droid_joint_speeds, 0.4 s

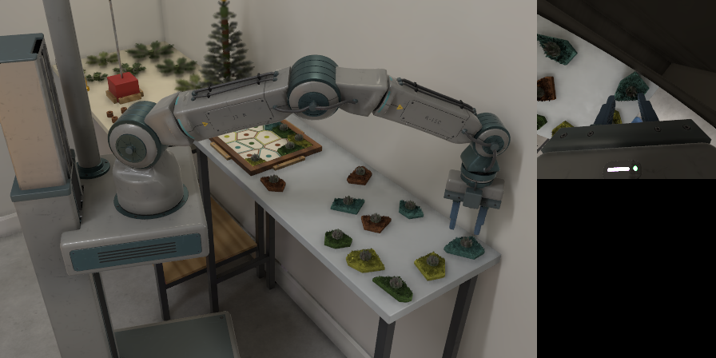R joints 25 64 15 50 -14 68 -69, 716 -221 844, -1 0 -100, 84 -55 -1, 40. Torso joints 480. Camera 96 -1091 1621, 17 81 -55, 98 -21 -1

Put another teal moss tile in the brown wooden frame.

[0.00, 0.05, 0.00, -0.07, 0.00, 0.02, -0.02, 0.63, 0.000]
